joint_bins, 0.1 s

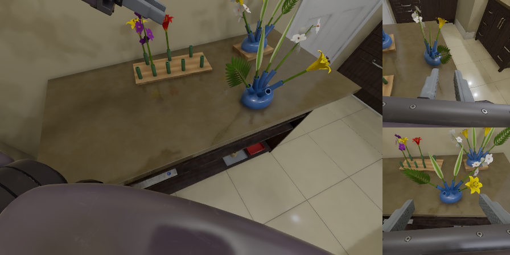R joints -17 87 71 117 -75 34 -86, 435 -289 361, 61 61 -50, 71 -71 0, 110. L joints 143 81 -105 115 -54 47 -90, 446 187 345, 31 -81 -50, -94 -35 0, 26. Torso joints 597. Base. Camera 121 20 475, 53 16 -83, 29 -96 0

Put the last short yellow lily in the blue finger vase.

128 128 128 128 128 128 128 255 124 132 125 122 124 126 114 59 128 128 128 128
